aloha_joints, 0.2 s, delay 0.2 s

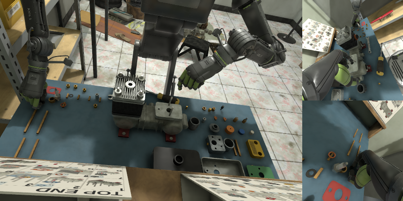R joints 38 81 -83 95 21 -20 68, 394 -482 0, 0 -7 -100, 100 -4 1, 4, tips 17 33 106, 18 60 107, 6 44 69, -10 40 62, -21 39 55. L joints 40 40 -46 124 67 -77 -8, 371 72 182, -1 0 -100, -31 95 0, 39, tips 15 -10 124, 15 -84 125, 7 -43 74, -10 -40 66, -21 -39 60. Torso joints 458. Base. Camera 892 -154 662, -66 13 -74, -1 98 18
[0.691, 0.697, -0.808, 2.156, 1.163, -1.341, -0.147, 0.41, 0.015, -0.010, 0.124, 0.015, -0.084, 0.125, 0.007, -0.043, 0.074, -0.010, -0.040, 0.066, -0.021, -0.039, 0.060, 0.655, 1.412, -1.450, 1.657, 0.362, -0.348, 1.187, 0.04, 0.017, 0.033, 0.106, 0.018, 0.060, 0.107, 0.006, 0.044, 0.069, -0.010, 0.040, 0.062, -0.021, 0.039, 0.055, 0.458, 0.000, 0.000, 0.000]

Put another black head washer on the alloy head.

[0.691, 0.697, -0.807, 2.157, 1.163, -1.341, -0.147, 0.41, 0.015, -0.009, 0.125, 0.015, -0.084, 0.125, 0.007, -0.043, 0.074, -0.010, -0.040, 0.065, -0.021, -0.039, 0.060, 0.693, 1.450, -1.454, 1.706, 0.443, -0.371, 1.115, 0.01, 0.017, 0.034, 0.105, 0.018, 0.056, 0.106, 0.006, 0.044, 0.066, -0.010, 0.041, 0.060, -0.021, 0.040, 0.054, 0.458, 0.000, 0.000, 0.000]
